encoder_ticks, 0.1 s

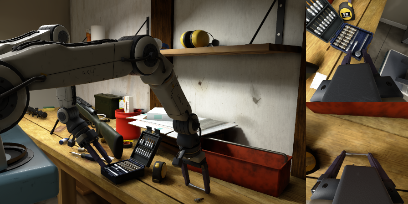R joints -12 72 67 -2 22 4, 880 -55 14, 31 5 -95, 18 -98 0, 71. L joints 32 60 115 -93 -43 7, 680 236 48, 38 -57 -73, -83 -55 -1, 35. Torso joints 879. Camera 260 -639 426, 59 80 -15, 81 -59 1
1906,2871,2815,2026,2300,2094,71,2407,2729,3360,991,1558,2123,35,879

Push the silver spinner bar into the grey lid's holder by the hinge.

1898,2790,2927,2037,2262,2106,61,2400,2740,3356,997,1575,2118,35,878
